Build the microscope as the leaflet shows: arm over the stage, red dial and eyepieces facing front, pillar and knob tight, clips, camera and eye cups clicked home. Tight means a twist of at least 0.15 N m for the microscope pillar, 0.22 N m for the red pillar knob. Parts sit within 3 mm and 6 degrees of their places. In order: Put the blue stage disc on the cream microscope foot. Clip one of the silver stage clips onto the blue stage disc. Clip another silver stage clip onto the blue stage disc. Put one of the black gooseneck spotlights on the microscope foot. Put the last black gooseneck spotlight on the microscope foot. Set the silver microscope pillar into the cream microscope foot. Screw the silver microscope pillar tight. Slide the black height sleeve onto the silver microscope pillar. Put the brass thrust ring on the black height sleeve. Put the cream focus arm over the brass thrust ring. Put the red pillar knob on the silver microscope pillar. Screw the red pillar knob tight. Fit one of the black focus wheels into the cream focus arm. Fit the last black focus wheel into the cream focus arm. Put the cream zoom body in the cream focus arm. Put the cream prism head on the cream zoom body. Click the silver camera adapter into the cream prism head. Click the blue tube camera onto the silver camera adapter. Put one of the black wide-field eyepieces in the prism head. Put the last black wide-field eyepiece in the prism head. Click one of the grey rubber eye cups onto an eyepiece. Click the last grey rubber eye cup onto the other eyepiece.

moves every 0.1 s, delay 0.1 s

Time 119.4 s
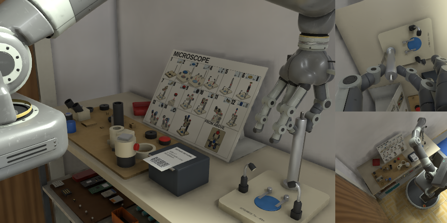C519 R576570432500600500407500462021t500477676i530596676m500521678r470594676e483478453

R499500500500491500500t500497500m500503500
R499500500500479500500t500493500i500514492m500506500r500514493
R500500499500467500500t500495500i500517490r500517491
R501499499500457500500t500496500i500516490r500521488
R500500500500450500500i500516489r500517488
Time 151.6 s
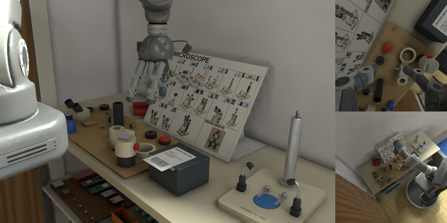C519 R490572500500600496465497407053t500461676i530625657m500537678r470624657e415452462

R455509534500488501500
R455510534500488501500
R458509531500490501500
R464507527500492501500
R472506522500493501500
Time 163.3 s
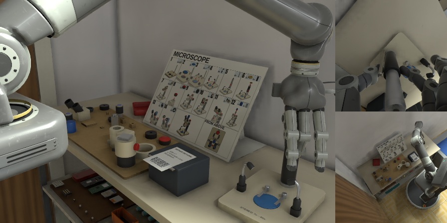C519 R575585435498600496493496400034t500471675i530594676m500528678r470598676e486478449

Rt500492500i500519490m500508500r500516491
Ri500518490m500506500r500516490
Rt500496501i500516490r500512492
Ri500512491
R500492500i500510492r500506495
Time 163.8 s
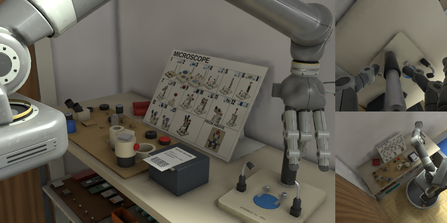C519 R575585435498600496493496400050t500463675i530616664m500536678r470613667e486478449

R500478500i500507494r500505496
R500462500r500505496
R499450499
R500446499r500505496
R500450500r500505495
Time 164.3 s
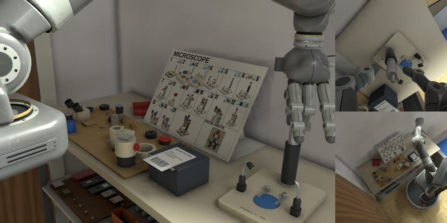C519 R575567435499600496493496400051t500462676i530624657m500536678r470619662e482471447

R500470500r500505495
R500498500
R501513500r500503497
R501509500
Rr500503497
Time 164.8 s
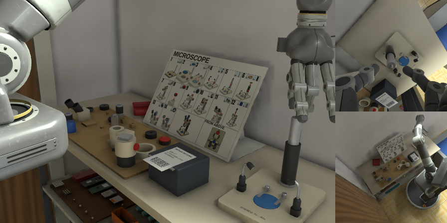C519 R575560435498600496493495400051t500462676i530624657m500536678r470619662e480467445

Rr500503497
Rr500503497
Rt500497501m500502501r500503497
Rt500484504m500515504r500503497
Rt500464505m500534505r500507494
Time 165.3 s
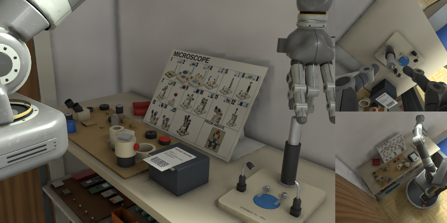C519 R575560435498600496493496400054t500461677i530624657m500538678r470616664e481467445

Rt500453500m500541501r500508493
Rt500463497m500539496
Rr500505496
Rt500486496r500505496
Rr500505496
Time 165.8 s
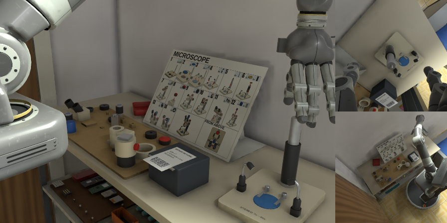C519 R575560435498600496493496400152t500413678i530624657m500589679r470621660e481467445

Rt500496498
R496496503500498500500t500508500m500492500
R488489508500493501500t500512500m500488500
R475489515501486501500t500510499m500489499
R462500524501479501500t500508499m500490499
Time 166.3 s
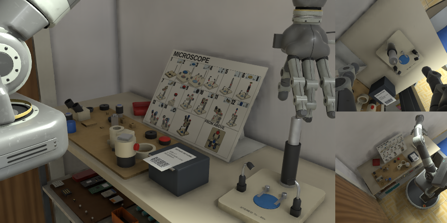C519 R572557438498600496500496400140t500417677i530624657m500580679r470625657e478465445

R454509530501474501500t500507499m500489500
R451511532500472501500t500507499m500488500
R451511531500472501500t500507499m500488500
R451511531501472501500t500507500m500488500
R451511532501472502500t500508500m500488500
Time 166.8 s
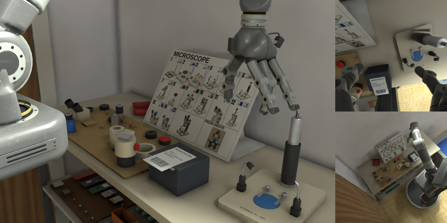C519 R546562454499600497549498413113t500427676i530624657m500563678r470625657e460452446

R451511531501472502500t500508500m500488500
R451511531501472501500t500509500m500488499
R451510531501473501500t500509500m500488494
R451510531501473501500t500510500m500488488
R451511532501472501500t500510500m500487484
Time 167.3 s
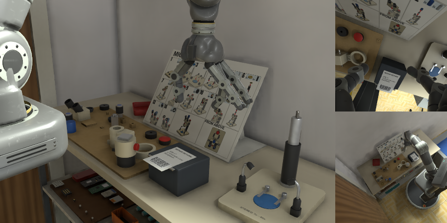C519 R519568472499600498587500451082t500438676i530624657m500544674r470625657e445443442

R451511532501472501500t500510500m500491488
R451511531500473501500t500510499m500497494
R452511531501473501500t500512492m500499498e484499504
R452511531501472501500t500512487e485500505
R451512531501472501500t500512484
